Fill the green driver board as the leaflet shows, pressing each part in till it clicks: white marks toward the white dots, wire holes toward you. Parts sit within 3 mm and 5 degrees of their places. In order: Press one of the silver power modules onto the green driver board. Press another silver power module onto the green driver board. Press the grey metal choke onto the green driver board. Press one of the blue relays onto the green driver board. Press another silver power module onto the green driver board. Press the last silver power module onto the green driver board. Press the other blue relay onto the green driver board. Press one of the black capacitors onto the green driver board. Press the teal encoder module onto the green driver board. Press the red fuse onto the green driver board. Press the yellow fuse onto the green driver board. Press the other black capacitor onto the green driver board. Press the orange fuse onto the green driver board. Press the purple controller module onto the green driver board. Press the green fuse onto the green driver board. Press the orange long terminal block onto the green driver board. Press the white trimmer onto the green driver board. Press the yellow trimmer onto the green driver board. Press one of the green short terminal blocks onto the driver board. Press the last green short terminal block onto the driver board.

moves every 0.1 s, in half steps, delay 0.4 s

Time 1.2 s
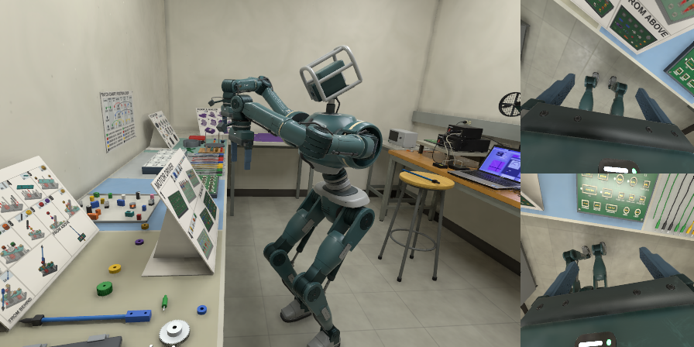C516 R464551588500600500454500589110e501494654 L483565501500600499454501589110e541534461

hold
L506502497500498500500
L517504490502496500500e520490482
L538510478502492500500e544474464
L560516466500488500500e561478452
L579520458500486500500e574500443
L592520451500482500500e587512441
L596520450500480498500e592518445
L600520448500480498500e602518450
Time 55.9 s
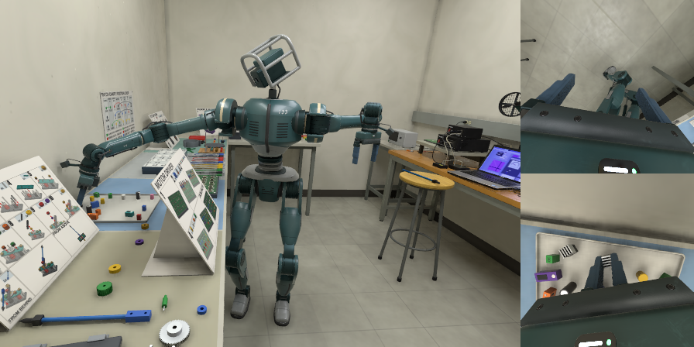C516 R321616515469594483456501590015e382552583 L614568545500600500415500447110e639530613

R541474530501528498500
R565470544501540498500
R587474559501554498500
R600484568501564498500
R606492573501568498500
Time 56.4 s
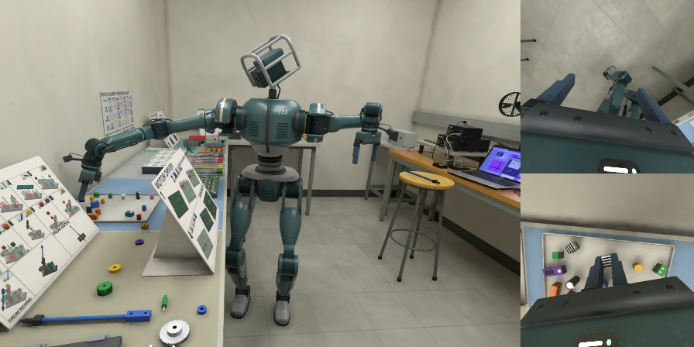C516 R324610517467593486463501593015e381549587 L614568545500600500415500447110e639530613

R607496572501566498500
R609496573501568498500
R609494573501568498500
R610494571501568498500
R610494571501568498500
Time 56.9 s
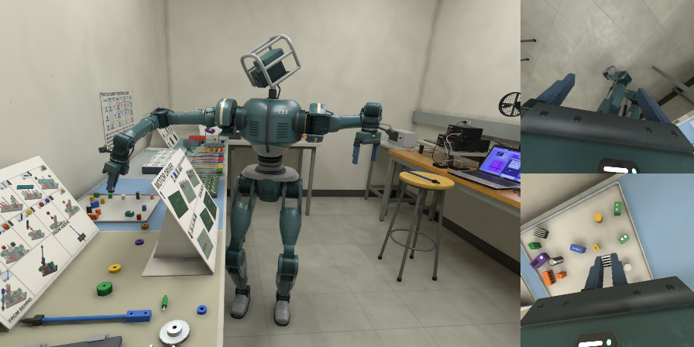C516 R349604533465594503515502599015e379538602 L614568545500600500415500447110e639530613

R612494572501570498500
R614494571501570498500
R614496568502568496500
R610498566499566497500
R598502558499558497500
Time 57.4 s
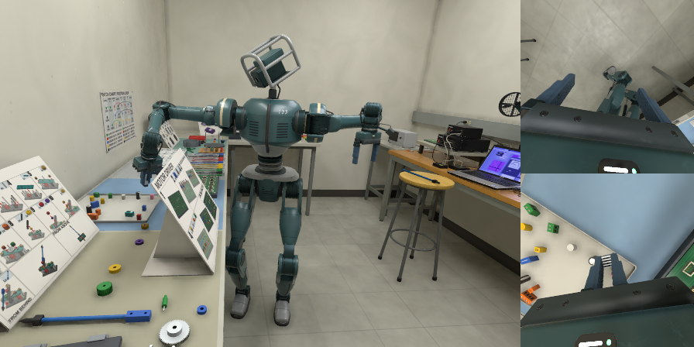C516 R378603551474594522569502572015e379529609 L614568545500600500415500447110e639530613

R585506549501550498500
R557506533502536496500
R533506519501520498500
R514504507501510498500
R506502501
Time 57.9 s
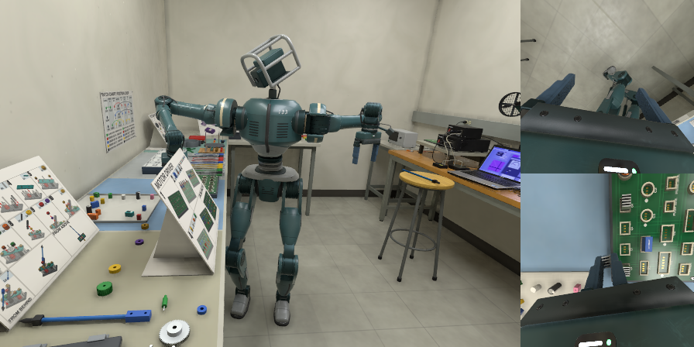C516 R406603568492595531597501523015e380523613 L614568545500600500415500447110e639530613

hold
hold
R500500500
hold
hold
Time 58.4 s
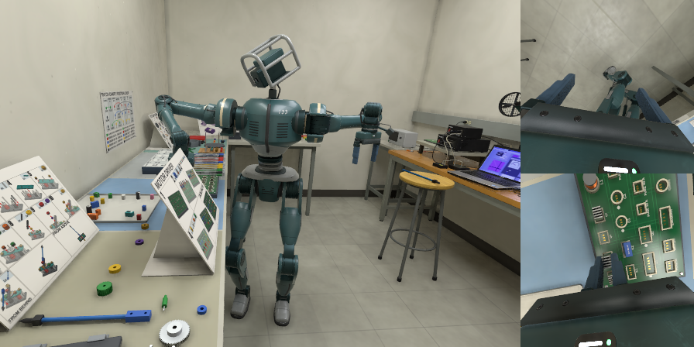C516 R413604571497594533600500509015e380523614 L614568545500600500415500447110e639530613

R500508500499500502500
R498516499
R500524500
R499528502
R500524500500498500500
R500514500
R500508500
R500506500
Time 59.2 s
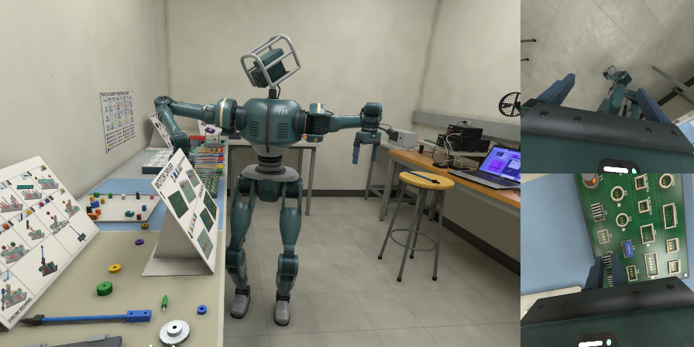C516 R413607571497595532600500509015e380524613 L614568545500600500415500447110e639530613

hold
R500506500
hold
hold
hold
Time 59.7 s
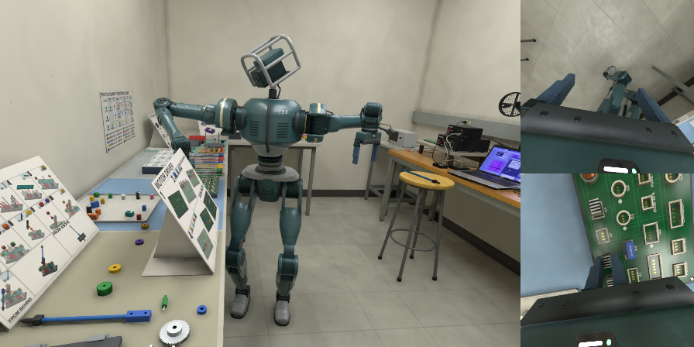C516 R413610571496594533599500510015e380526611 L614568545500600500415500447110e639530613

hold
R500500500
R499500502
hold
R498500499
R499500497
R502500496
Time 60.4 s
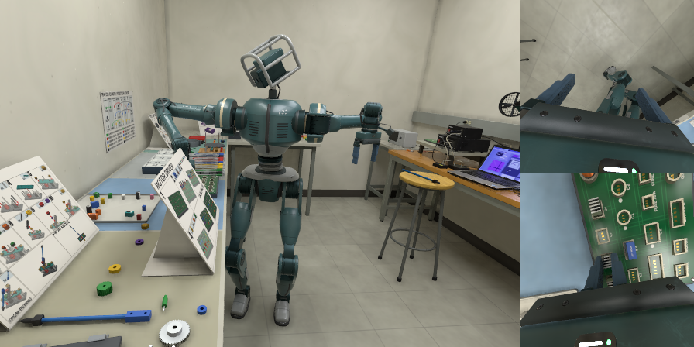C516 R413611571496595533600500510015e380526611 L614568545500600500415500447110e639530613

R503500499
hold
R502500501
R500500500500500500500
hold
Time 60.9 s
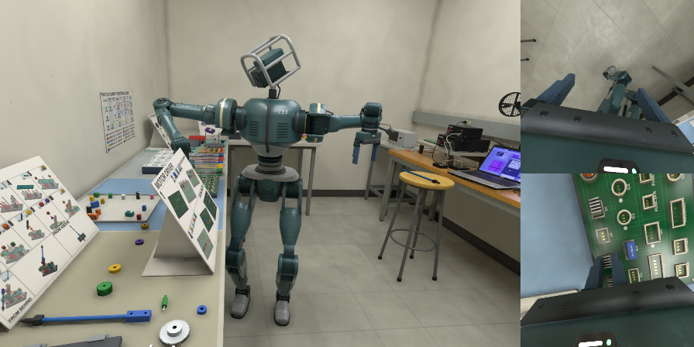C516 R412611571496594533600500510015e380526611 L614568545500600500415500447110e639530613

hold
R500504500
R500506500
R500508500
R500510500
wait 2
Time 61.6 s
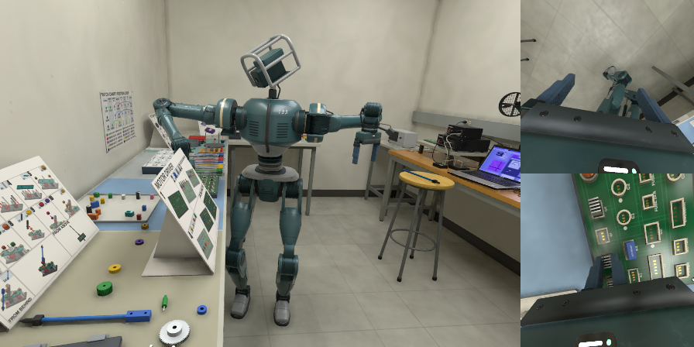C516 R413611571496594533600501510015e380526611 L614568545500600500415500447110e639530613

R500506500
R500502500
R500500500
R500498500
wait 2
R500504500
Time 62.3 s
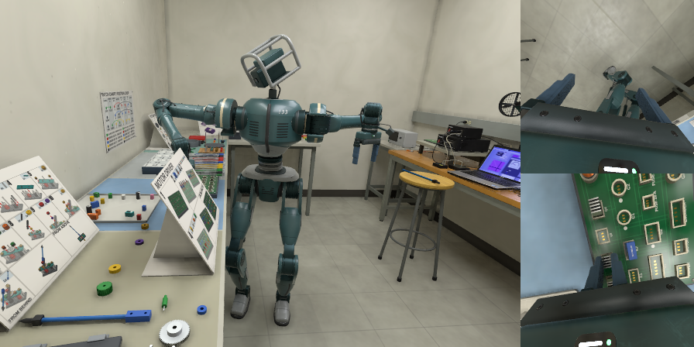C516 R413611571496594533600500510015e380527611 L614568545500600500415500447110e639530613

R500508500
R500506500
R500504500498500499514
R500504500498500499513
hold
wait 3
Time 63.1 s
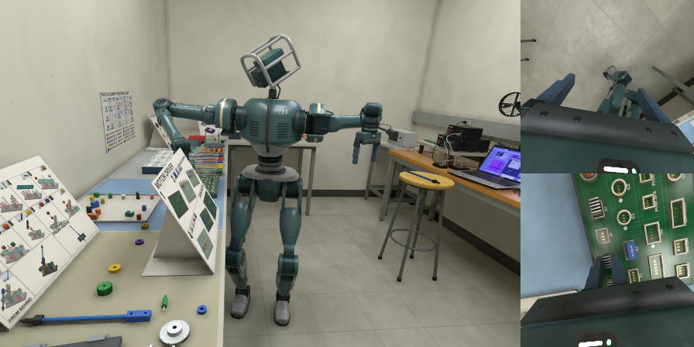C516 R413611571496594533600500510015e380527611 L614568545500600500415500447110e639530613

hold
hold
R500492500
R500484500
R500478500
R498476499
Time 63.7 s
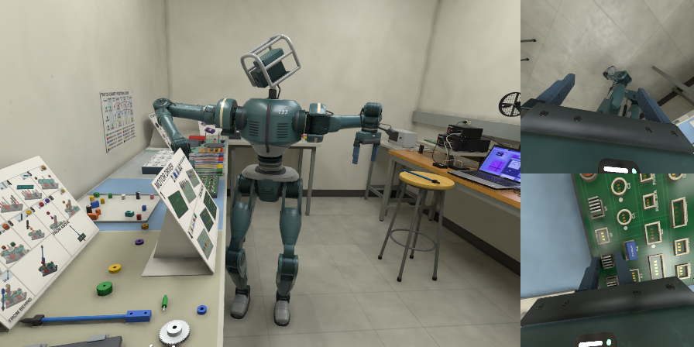C516 R413612571497594533600500510028e380526611 L614568545500600500415500447110e639530613

R487478489502492501500
R473482478502482501500
R448488461504466500500
R426492443506450501500
R406494428507438504500
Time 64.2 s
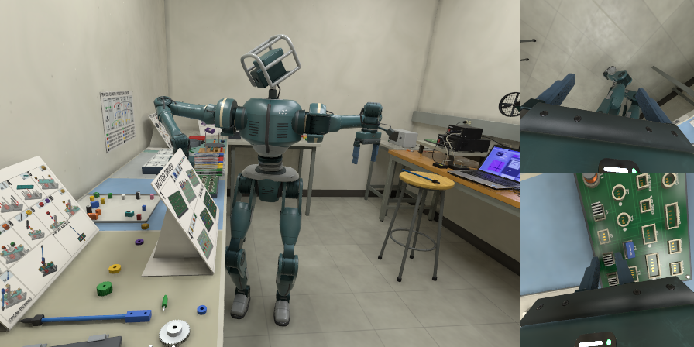C516 R412607571496595532599500511028e380524612 L614568545500600500415500447110e639530613

R394496418508430506500
R389498413507426508500
R390500411505426507500
R390500411504426509500
R391502410504426509500
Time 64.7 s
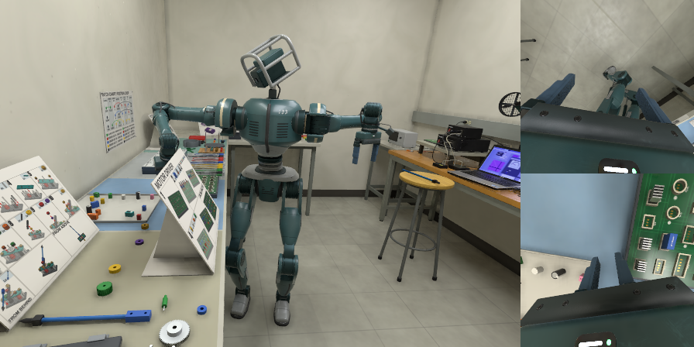C516 R394604557481593532587501550028e379531608 L614568545500600500415500447110e639530613

R390504407502426510500e502518474
R393508406501426512500
R393508406499424511500
R394510404497424510500
R395510402496424507500
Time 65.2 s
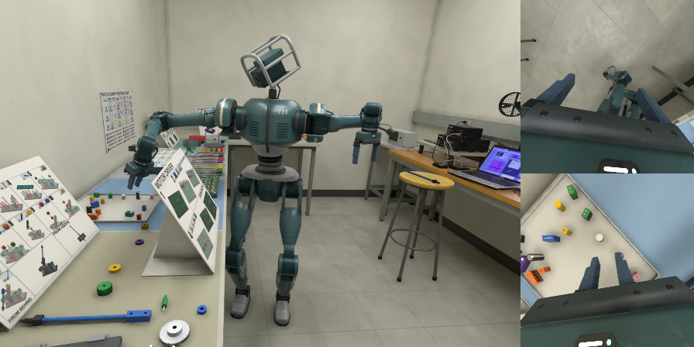C516 R364604534458589516537501593028e379542599 L614568545500600500415500447110e639530613

R402512406497426505500
R413512418496436504500
R429514431496446503500
R451514451496462503500
R472512470496478503500
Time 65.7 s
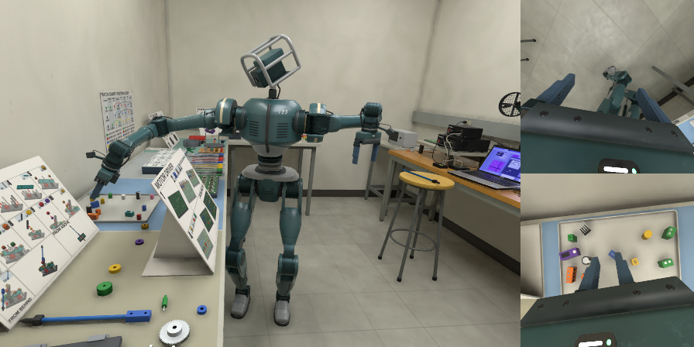C516 R336606510451586484470501595028e380547592 L614568545500600500415500447110e639530613

R487508487499490502500
R494504495499496502500
hold
hold
R500500500500500500500
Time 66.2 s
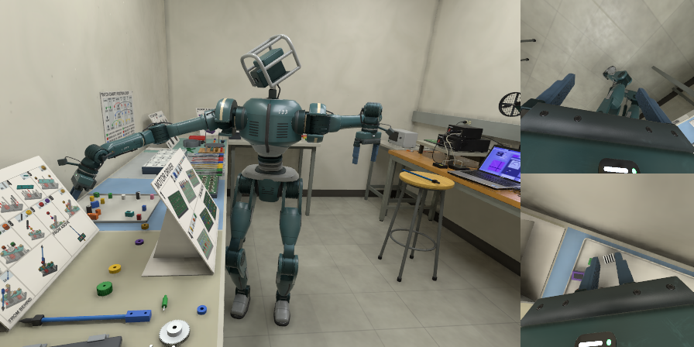C516 R322610497459585466439502579028e383553579 L614568545500600500415500447110e639530613

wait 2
R497504501
R496510500
R496518500
R498524499
R500518500
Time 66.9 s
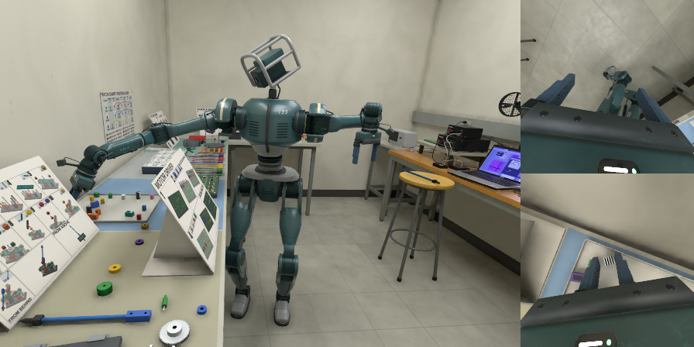C516 R321610496459584465437501578028e384553578 L614568545500600500415500447110e639530613

R500510500
hold
hold
R500500500500498500482
hold
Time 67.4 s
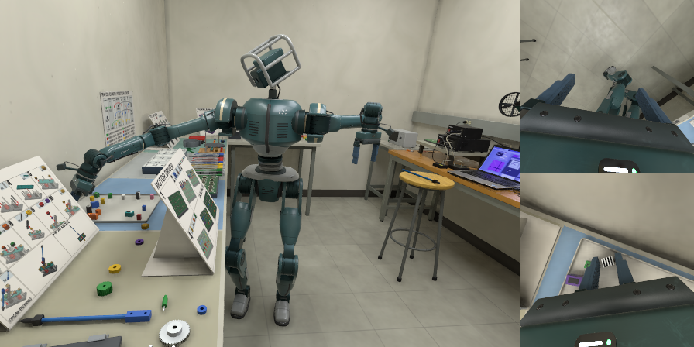C516 R321615496459584465437502578028e385555576 L614568545500600500415500447110e639530613

hold
hold
hold
hold
R500490500
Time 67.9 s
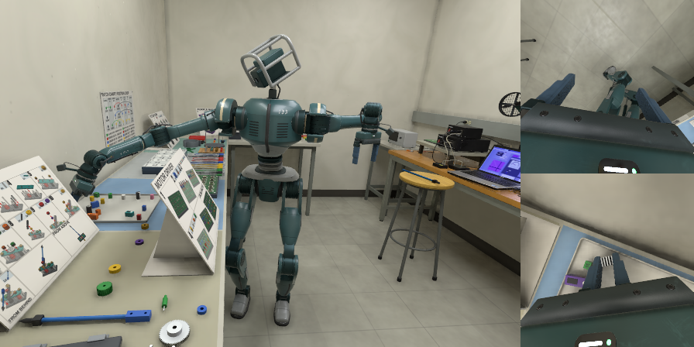C516 R321615496459584465436502577019e385555576 L614568545500600500415500447110e639530613

R500478500
R500468500
R502464501500502500500
R508464511500512500500
R516466521500524500500
R529472539500544500500
R544478556500562500500
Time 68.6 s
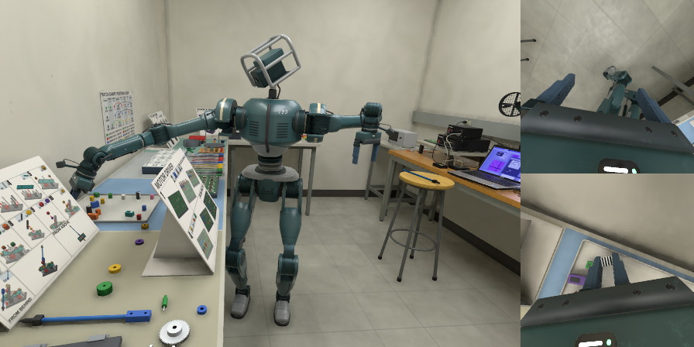C516 R320612496459584465437501577019e384554577 L614568545500600500415500447110e639530613

R556482571501578498500
R564484581501588498500
R571484585501594498500
R573486586503594499500
R576490585503594499500
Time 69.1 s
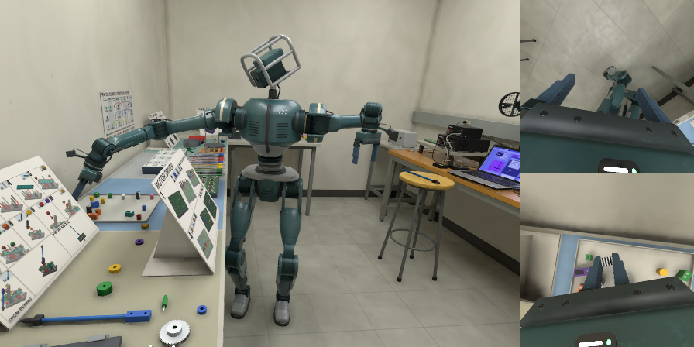C516 R327603504450584478463502593019e381549586 L614568545500600500415500447110e639530613

R579492582501592498500
R581492583501594498500
R580494581501594498500
R581496579502594496500e494478521
R584498578502594496500e491462531
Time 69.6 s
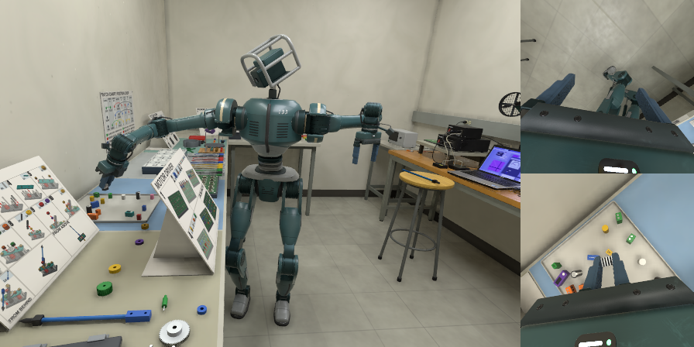C516 R346599526452585521543502590019e380548589 L614568545500600500415500447110e639530613

R585498576501594498500
R585500572501592498500
R586502570499594497500
R584504569499594497500
R585504567499594497500
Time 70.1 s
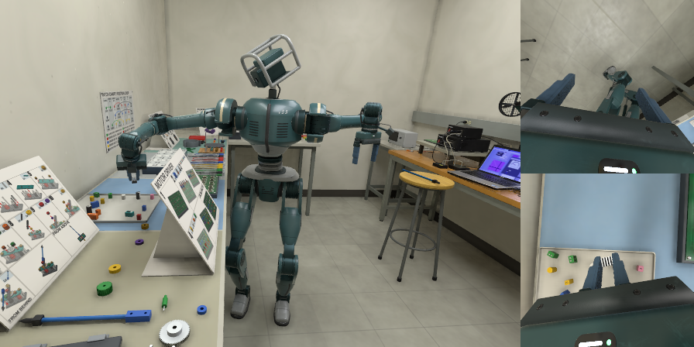C516 R368597547485586550596502526019e379543594 L614568545500600500415500447110e639530613

R584504565499594497500
R581506561497594496500e534412580
R579508557497594496500
R569510550499584497500
R555512541498570499500
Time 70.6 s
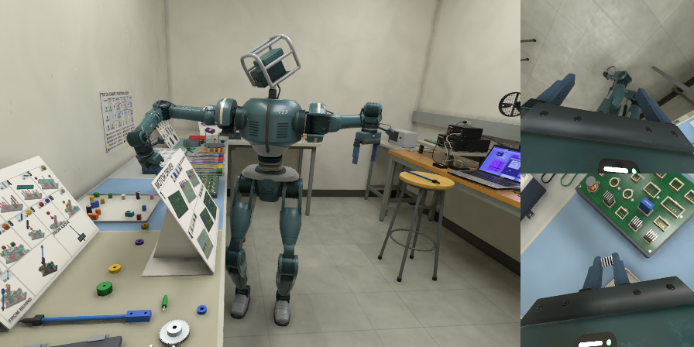C516 R390598566527586544584501445019e380526612 L614568545500600500415500447110e639530613

R536514527498548499500
R520514514500526500500
R508510506500512500500
R503506504500506500500
hold
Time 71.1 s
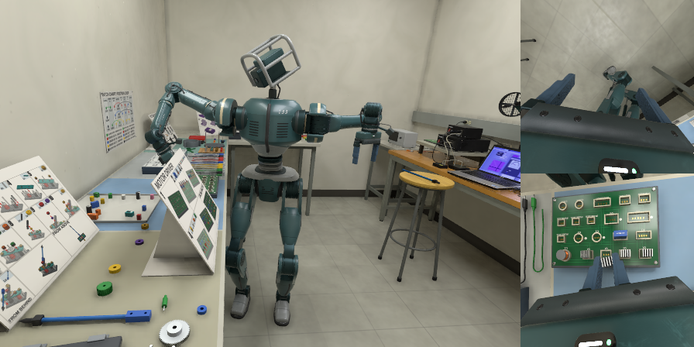C516 R409601580551585511522500403019e390506630 L614568545500600500415500447110e639530613

hold
R500500500
hold
hold
hold
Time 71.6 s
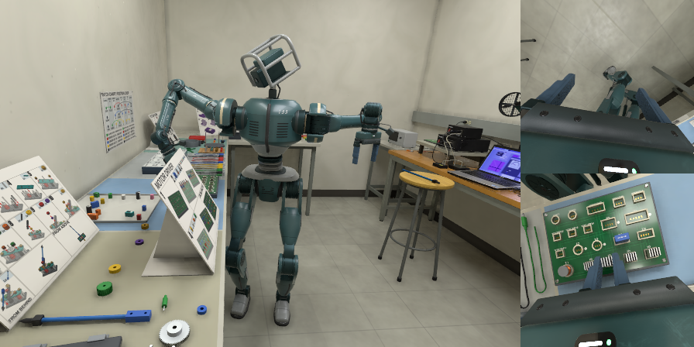C516 R412603582552585504509499400019e392503632 L614568545500600500415500447110e639530613

R501508498
R501518498500498500500
R501524498
R498528499
R500522500
R500516500
R500508500
R500504500
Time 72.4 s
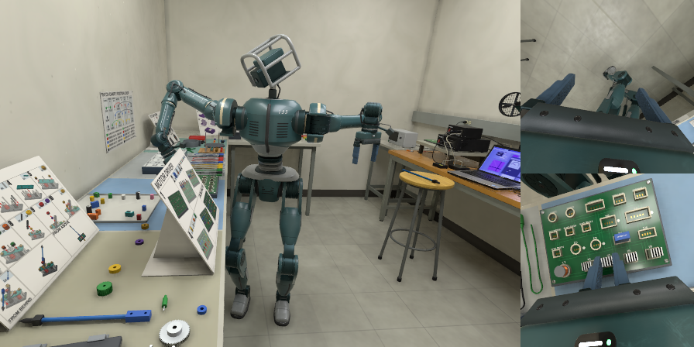C516 R412606582552585505510499400019e391505630 L614568545500600500415500447110e639530613

R500502500
hold
hold
R500504500
R500506500
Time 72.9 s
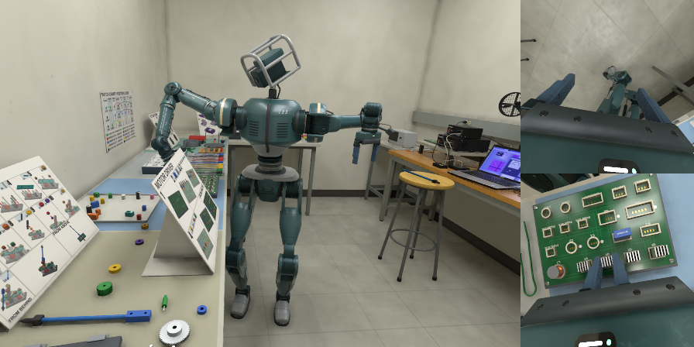C516 R412610582552585504510499400019e389507628 L614568545500600500415500447110e639530613

R500508500
R500510500
hold
hold
R500506500
R500502500
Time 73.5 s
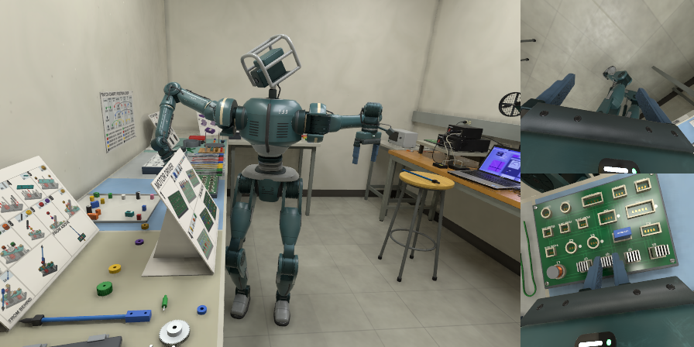C516 R412610582553585505510500400019e389508628 L614568545500600500415500447110e639530613

R500500500
hold
R498498499
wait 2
R500504500
R500508500
hold
R500504500499500502514
R500504500499500502508
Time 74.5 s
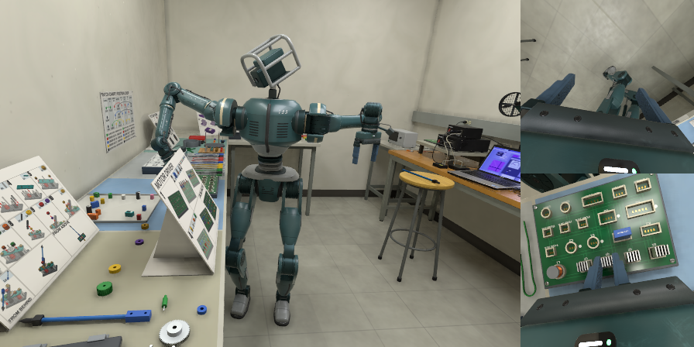C516 R412610582553585505510500400019e389507628 L614568545500600500415500447110e639530613

hold
hold
hold
hold
R498494499
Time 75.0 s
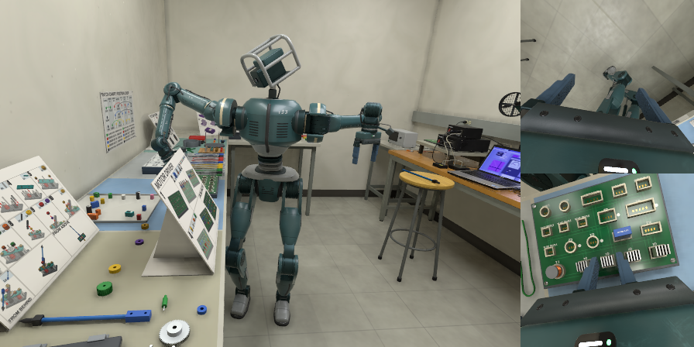C516 R412611582552585505510499400027e389508628 L614568545500600500415500447110e639530613

R498486499
R500478500e510496516
R499476497500500500493e510494516
R489480490499496502500
R475486479499492506500
R452494458498484513500
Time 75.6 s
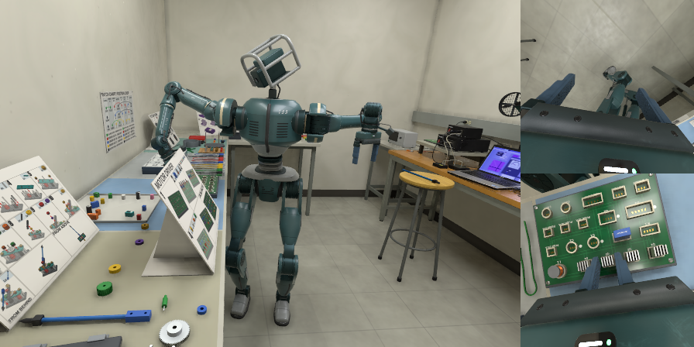C516 R412609581552585505510499400027e389507629 L614568545500600500415500447110e639530613

R429498440497478519500
R412500425494472521500
R404502416493470523500
R401504412492468525500
R398506409489468526500
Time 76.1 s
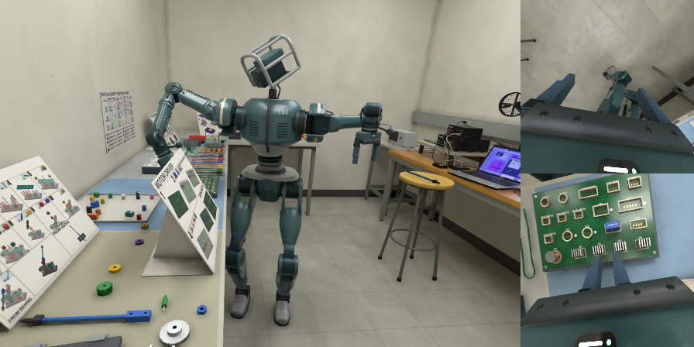C516 R404605575545589508519499402020e389507629 L614568545500600500415500447110e639530613

R396508408487466525500
R400508410486466524500
R399510407484468523500
R400512405482468522500
R400512405484466519500
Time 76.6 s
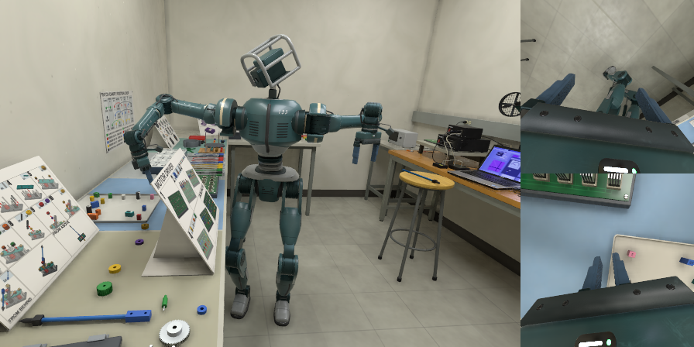C516 R378605552522597510545499411020e381521616 L614568545500600500415500447110e639530613

R405512408488468514500
R414514417494470508500
R431514432496474504500
R454512454498482504500
R473510473499490502500
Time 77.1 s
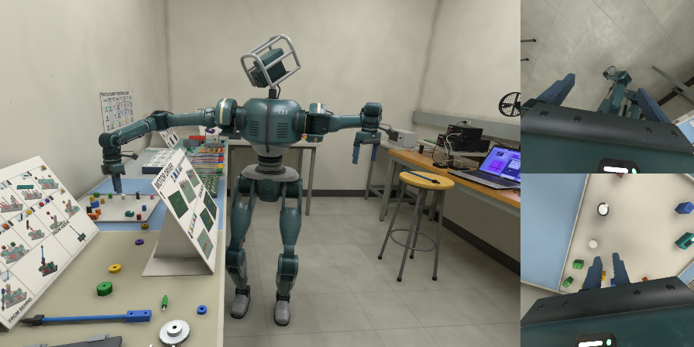C516 R353607531504600501568498426020e379541599 L614568545500600500415500447110e639530613

R485508486
R492504494499498502500
hold
hold
hold
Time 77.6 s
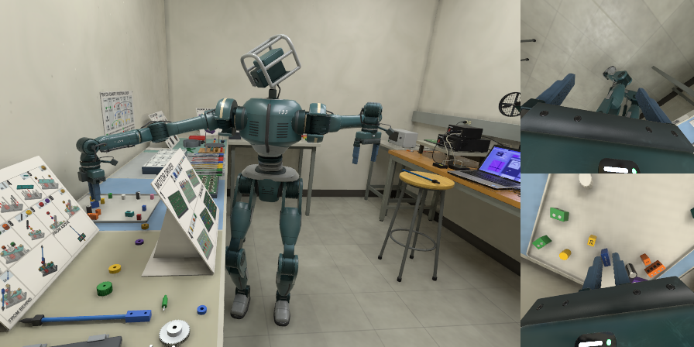C516 R337611516502600499580498441020e384550575 L614568545500600500415500447110e639530613

R497504501501500503500
R495510502
R497518501
R500524500
R501520498
